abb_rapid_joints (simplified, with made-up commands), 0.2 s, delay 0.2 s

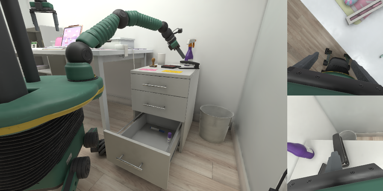R joints 39 50 -34 55 7 42 50, 404 -829 690, 7 -67 -74, -95 19 -26, 0. L joints -11 12 4 64 -1 104 15, 439 101 870, 0 0 -100, 0 -100 0, 110. Torso joints 224. Base. Camera -564 -407 747, 93 -11 -34, -12 -99 0
T_ROB_R: MoveAbsJ [39.1,49.9,-33.6,55.0,7.3,41.8,49.7], v10, fine, tool0;
T_ROB_R: g_MoveTo 0.0;
T_ROB_L: MoveAbsJ [-10.8,11.7,4.2,63.8,-0.9,104.4,14.7], v10, fine, tool0;
T_ROB_L: g_MoveTo 110.0;
Set_torso [224.2];
Set_base [0.0,0.0,0.0];

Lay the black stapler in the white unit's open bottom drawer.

T_ROB_R: MoveAbsJ [44.8,53.3,-31.4,47.2,8.9,44.6,46.4], v200, fine, tool0;
T_ROB_R: g_MoveTo 40.0;
T_ROB_L: MoveAbsJ [-10.8,11.7,4.2,64.0,-0.9,104.3,14.7], v10, fine, tool0;
Set_base [-0.1,-0.3,0.0];
